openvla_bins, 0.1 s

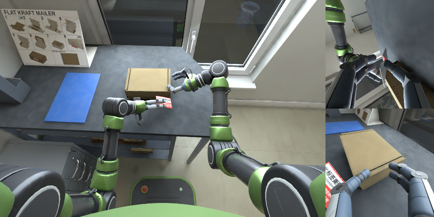R 51 -139 798, -70 -17 70, 49 -83 28, 42, tips 0 -31 145, 12 28 147, -12 28 146. L -8 -19 748, 90 -10 43, -42 12 90, 16, tips 0 17 146, 12 -16 147, -12 -16 147. Base. Head 0 60. Camera 1541, 0 -50 -87

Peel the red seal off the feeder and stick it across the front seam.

128 128 127 128 128 128 92 128 128 128 128 128 128 128 128 128 128 128 127 128 128 128 32 128 128 128 128 128 128 128 128 128 112 126 128 128 128
